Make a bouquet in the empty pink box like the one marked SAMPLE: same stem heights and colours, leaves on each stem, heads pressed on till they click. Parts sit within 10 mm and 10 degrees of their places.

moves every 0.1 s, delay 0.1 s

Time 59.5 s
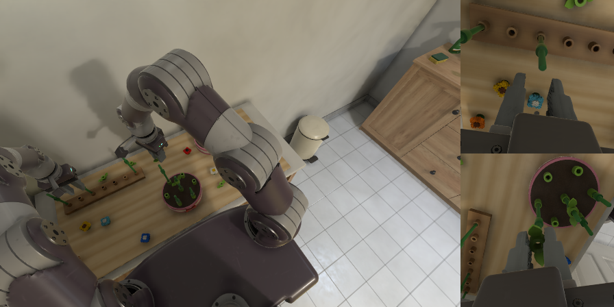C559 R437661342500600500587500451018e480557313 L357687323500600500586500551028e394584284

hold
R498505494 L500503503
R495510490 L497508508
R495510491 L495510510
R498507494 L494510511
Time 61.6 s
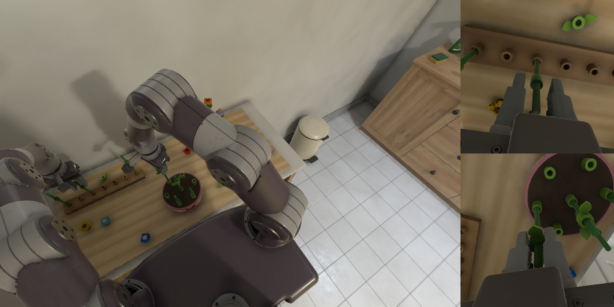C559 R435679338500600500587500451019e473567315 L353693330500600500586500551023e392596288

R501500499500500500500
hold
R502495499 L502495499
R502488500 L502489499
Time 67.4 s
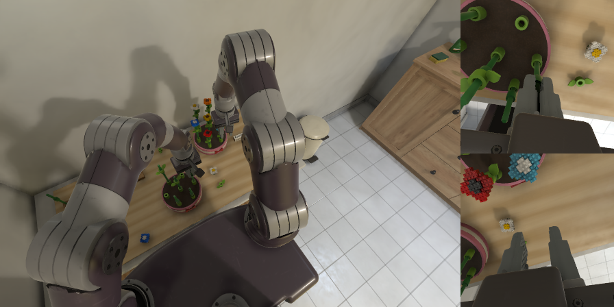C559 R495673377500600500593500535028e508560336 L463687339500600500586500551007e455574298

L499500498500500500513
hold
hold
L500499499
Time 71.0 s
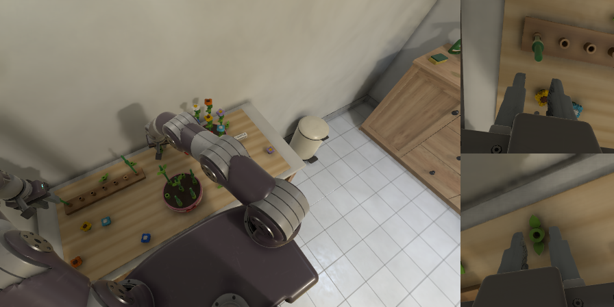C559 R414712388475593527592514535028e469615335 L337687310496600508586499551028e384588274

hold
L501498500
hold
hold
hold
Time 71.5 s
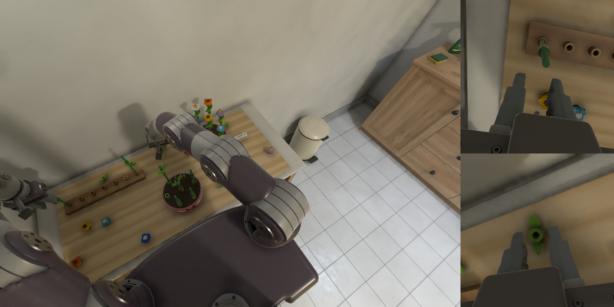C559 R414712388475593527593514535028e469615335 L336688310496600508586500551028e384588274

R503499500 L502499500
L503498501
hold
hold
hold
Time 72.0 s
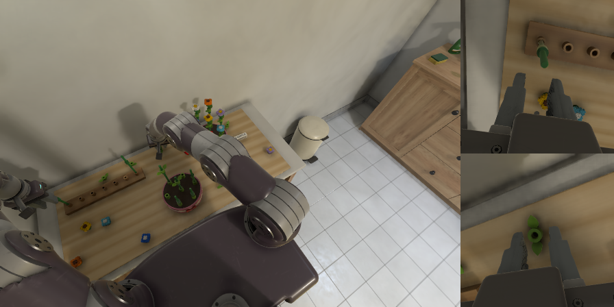C559 R415712388475593527593514535028e469614335 L336687311496600508586500551028e384588274

R499501498500501500500
R497503497
R497507499
R498510502
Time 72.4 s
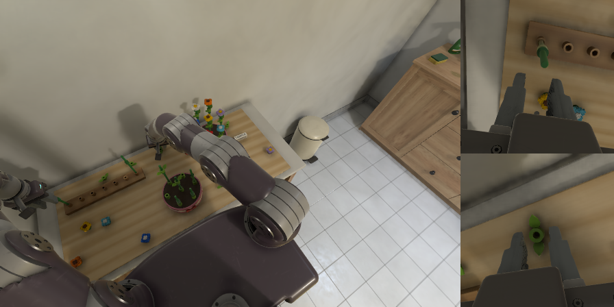C559 R414713387476593527593514534028e469618335 L336687311496600508586500551028e384588274

R498511503
R499510503
R499507502
R500503501
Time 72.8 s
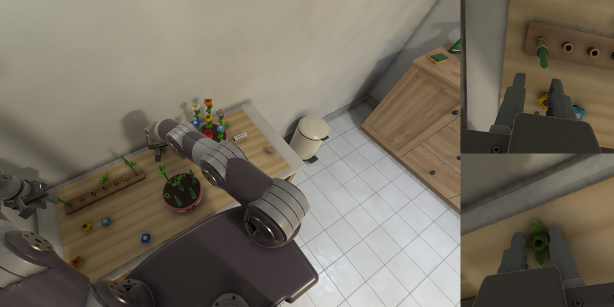C559 R412718389476593527593514534028e469626334 L336687311496600508586500551028e384588274

R501501499
hold
R502499499
R502498500500500500472
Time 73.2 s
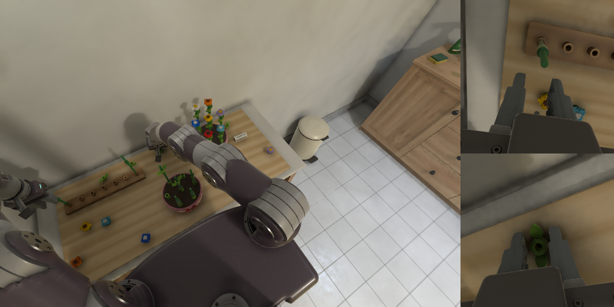C559 R412719389476593527593514534028e469627334 L336687311496600508586500551028e384588274

hold
hold
hold
hold
R502493499
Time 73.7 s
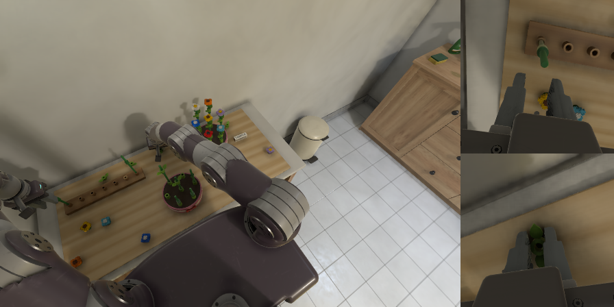C559 R412719389476593527593514534018e469627334 L336687311496600508586500551028e384588274

R502484498501501500500
R504470497501506499500
R509459493500510498500
R515453488500513498500
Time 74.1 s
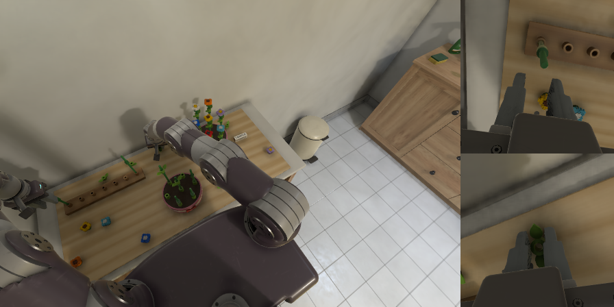C559 R413710388478593530595513529018e468612334 L336687311496600508586500551028e384588274

R521453482500515497500
R526456476500516497500
R530461472500516497500
R533466469500515497500
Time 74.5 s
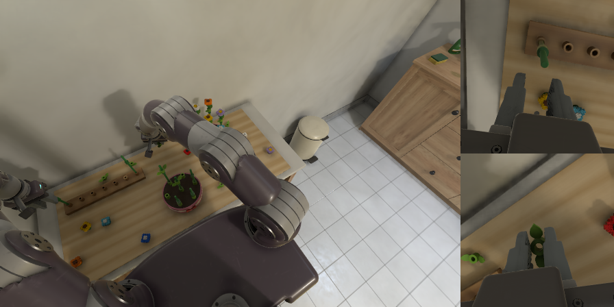C559 R422692380487593534599511509018e470587327 L336687311496600508586500551028e384588274

R535469466499515497500
R537473465499516496500
R538475463499516496500
R538477463499515497500
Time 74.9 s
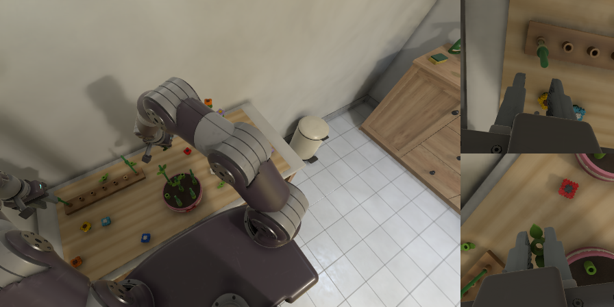C559 R436679366499594535599507486018e476571318 L336687311496600508586500551028e384588274

R538478462499516497500
R539480462498516497500
R539482462498515497500
R535488466499514497500
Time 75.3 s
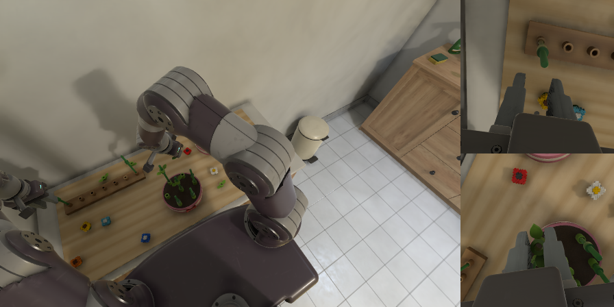C559 R452670350509594533594504465018e484559308 L336687311496600508586500551028e384588274

R529494472499512497500
R519501481499508498500
R510506491499504499500
R505505497
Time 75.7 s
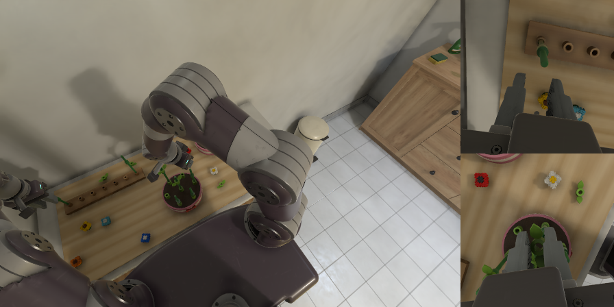C559 R462669340516594531588501452018e486557304 L336687311496600508586500551028e384588275

hold
hold
hold
R502504501e500507501 L499503504
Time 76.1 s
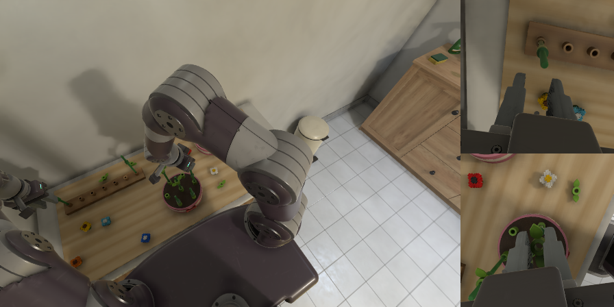C559 R462670340516594530587500451018e486557304 L336687311496600508586500551028e384588274

R502509502 L497507509
R502509503 L496510512
R502506502 L494509513
R502506500 L495510510
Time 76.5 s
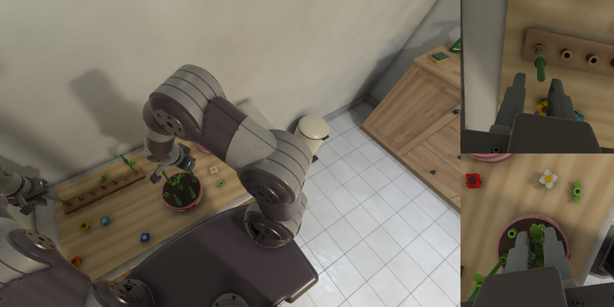C559 R463671341517594530587500451018e485558305 L334689315496600507586500551028e383594277

R501506499 L496507508
R501507499 L499504505
R502508500 L500501502
R502512500
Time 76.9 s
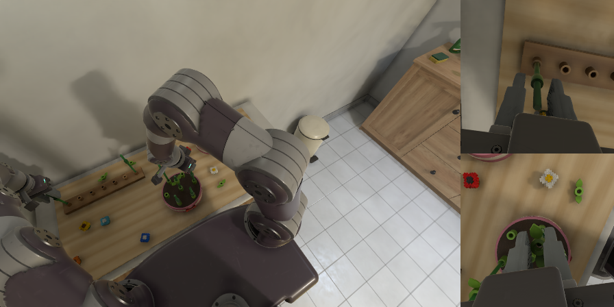C559 R463675341517594530587500452018e484561306 L333692318496600507586500551028e382599278

R502515500 L501499500
R501518499
R501519499
R501515500
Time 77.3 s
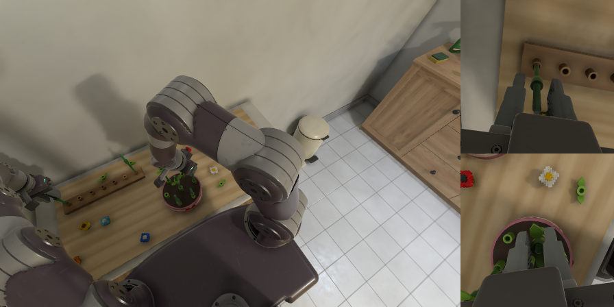C559 R463682341517594530587500451018e481567308 L332692318496600508586500551028e382599278

R501509500
hold
hold
hold
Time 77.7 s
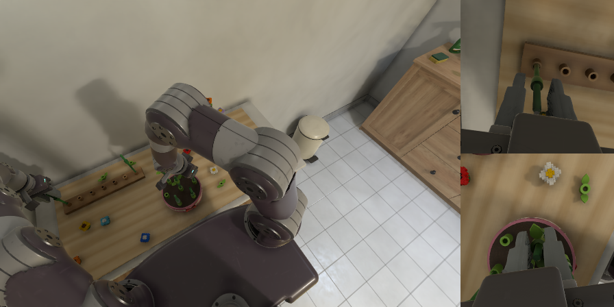C559 R462685341516594530587501451018e480568308 L332692319496600508586500551028e382599278

R502501500
R502501500500500500510 L501498500500500500472
hold
hold
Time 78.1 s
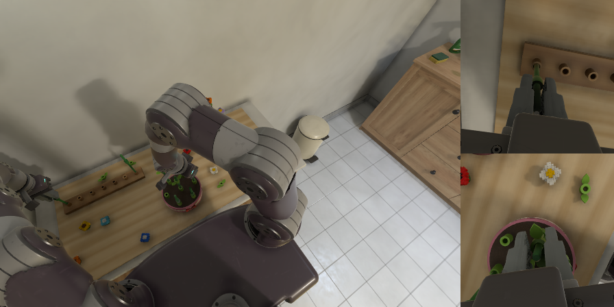C559 R463685341516594530587501452028e480569308 L332692319496600508586500551007e382599278

L502499499
R502498499 L502498499
R501492499 L502492499
R501485501499501500500 L502485500
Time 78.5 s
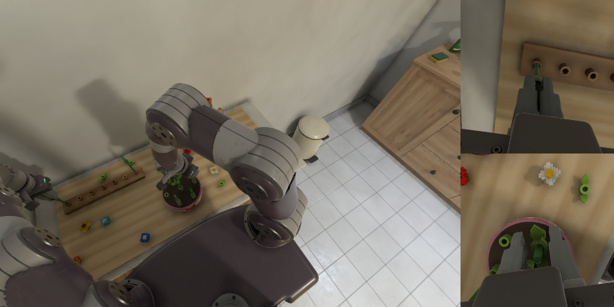C559 R463684340516594530587501451028e481568308 L332691318496600508586500551007e382598278

R504480505498501501500 L503481500
R508480511496501502500 L506481500
R513487523492501505500 L518484500
R519497532487502507500 L532487502
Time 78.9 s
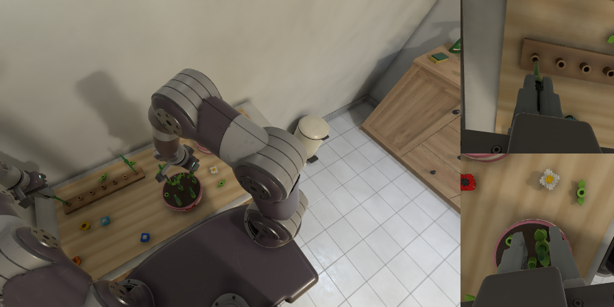C559 R465677346513596524587500450028e486561312 L336684319495600508586500551007e385590278

R524511526486503508500 L546490503
R527523512487503508504 L554491503
R528534496490503507500 L558492502
R528540485493503506500 L558493502
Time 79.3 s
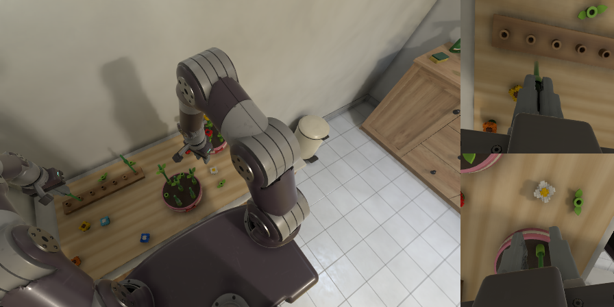C559 R475686352503600504584500446028e492565327 L356681319495600508586501551007e395576279

R529543479496503503500 L558494502
R527543478499503501500 L558494503
R523538480500503500500 L558494503
R519532483500502500500 L558495503
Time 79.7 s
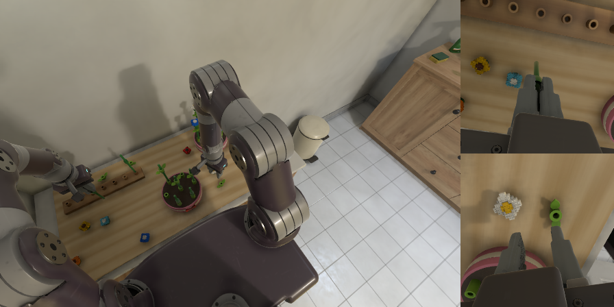C559 R487705344500600500581500442032e493578335 L381679320495600508586501551007e409567281

R513522489 L558495502
R506512494 L558495503
R502505497 L558495503
L558495502
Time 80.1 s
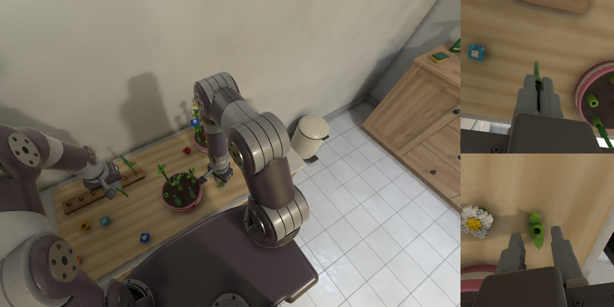C559 R490712341500600500581500441032e493585337 L405677321494600507586501551007e423561282

L558495503
L557496502
L551496502
L543497502
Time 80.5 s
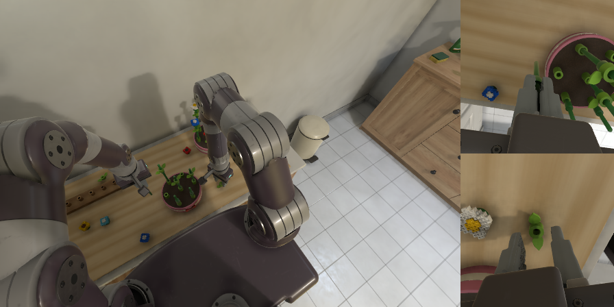C559 R490712341500600500581500441032e493585337 L428675322494600507586501551007e436558283

L528500501
L514503500
hold
hold
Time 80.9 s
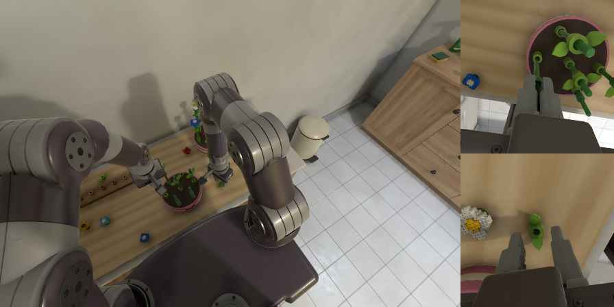C559 R490712341500600500581500441032e493585337 L436676323495600507586500551007e440559283

hold
R500499499
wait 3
R499500499 L499500498
hold
hold
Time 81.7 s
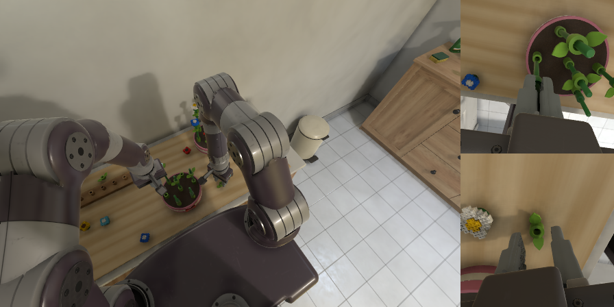C559 R490712341500600500581500441032e493585337 L436676323495600507586500551007e440559283

hold
L501503500
L501507501
L500508501
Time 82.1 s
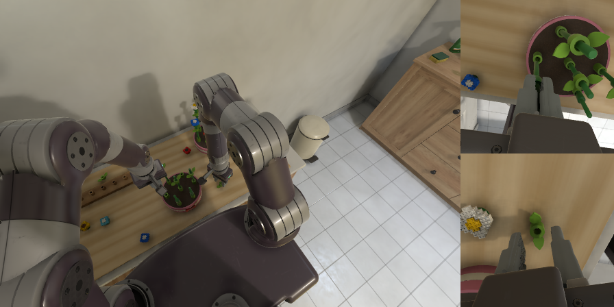C559 R490712341500600500581500441032e493585337 L436678323495600507586500551007e440560285

L500507500501500500500
L500507499
L500508499
R500499499 L500510499
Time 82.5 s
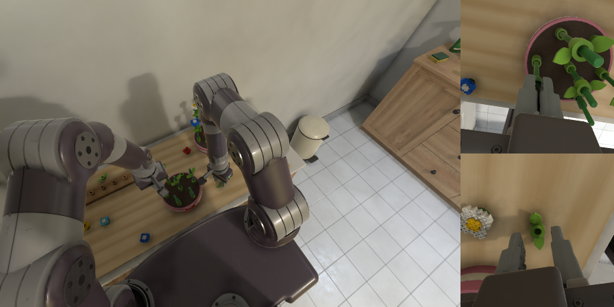C559 R490712341500600500581500441032e493585337 L436681323495600508586500551007e440562286

L500511499
L500510499
L500508499
R500499499
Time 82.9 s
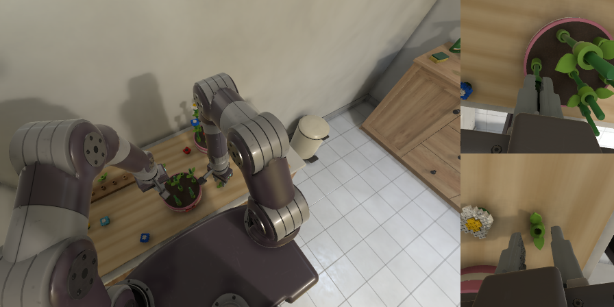C559 R490712341500600500581500441032e493585337 L436686323495600508586500551007e440566289

hold
hold
L500500499500500500513
hold
hold
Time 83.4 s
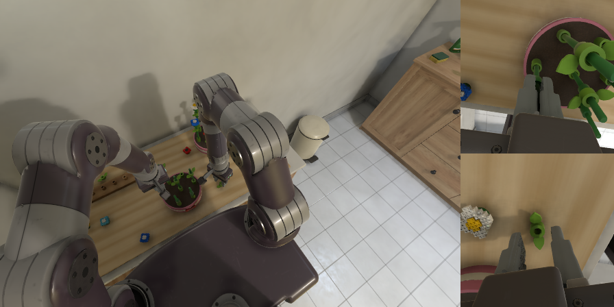C559 R490712341500600500581500441032e493585337 L436686323495600508586500551020e440566289

hold
L501496499
L501489499
L498478500
